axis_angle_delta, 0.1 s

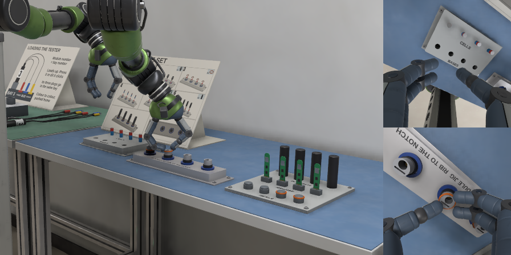R 456 -15 46, 1 -7 -100, -71 70 -5, 12, tips 0 -14 129, 12 16 131, -12 14 131. L 486 301 167, -1 0 -100, 43 -90 0, 26, tips 0 22 145, 12 -21 147, -12 -21 147. Base. Camera -533 -1002 388, 72 66 -20, 68 -73 2

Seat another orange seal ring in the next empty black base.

right position: 0.0 0.0 0.0; gripper: 1.2; thumb: 0.0 -0.2 0.0; index: 0.0 0.1 0.0; middle: 0.0 0.1 0.0
left position: 0.0 0.0 0.0; gripper: 2.6; thumb: 0.0 0.0 0.0; index: 0.0 0.0 0.0; middle: 0.0 0.0 0.0
base: 0.0 0.0 0.0
